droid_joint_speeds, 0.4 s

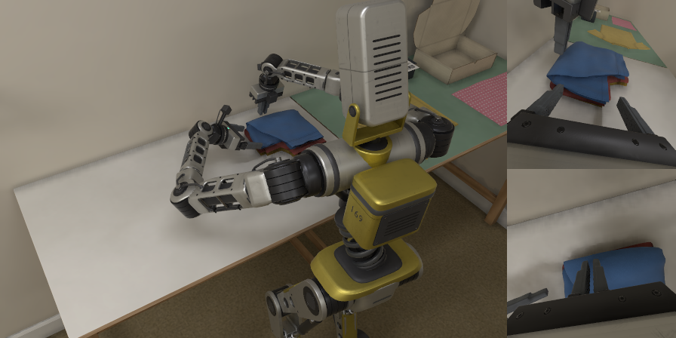R joints 85 -4 -87 33 -102 78 -149, 625 -16 84, 19 2 -98, 12 -99 0, 8. L joints 46 39 -51 81 113 -57 -69, 520 84 70, 14 -88 -45, -99 -15 0, 99. Torso joints 392. Base. Camera -638 659 1100, 66 -34 -67, -43 -90 4

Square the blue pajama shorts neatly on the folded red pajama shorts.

[-0.01, -0.14, 0.01, -0.13, 0.05, 0.11, -0.02, 0.92, 0.00, 0.00, 0.00, 0.00, 0.00, 0.00, 0.00, 0.10, 0.000, 0.000, 0.000, 0.000]
